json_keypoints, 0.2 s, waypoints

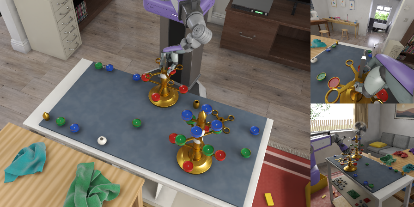R 517 258 195, 48 -1 -87, -2 -100 0, 8, tips 16 26 122, 15 67 123, 7 32 71, -8 29 64, -17 31 56. Base. Camera 1427 774 1163, -56 -35 -76, -53 85 0
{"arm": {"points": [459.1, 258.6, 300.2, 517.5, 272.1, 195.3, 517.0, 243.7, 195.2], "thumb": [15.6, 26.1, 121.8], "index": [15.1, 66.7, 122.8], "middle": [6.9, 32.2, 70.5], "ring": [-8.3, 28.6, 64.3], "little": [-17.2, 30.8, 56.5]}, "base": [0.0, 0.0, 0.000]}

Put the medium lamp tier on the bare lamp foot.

{"arm": {"points": [459.0, 258.7, 299.3, 517.0, 268.3, 194.2, 516.7, 248.3, 194.1], "thumb": [18.3, 46.6, 114.9], "index": [18.1, 46.1, 117.9], "middle": [6.8, 32.1, 70.9], "ring": [-8.3, 28.8, 63.4], "little": [-15.6, 30.0, 58.2]}, "base": [0.0, -0.4, 0.000]}
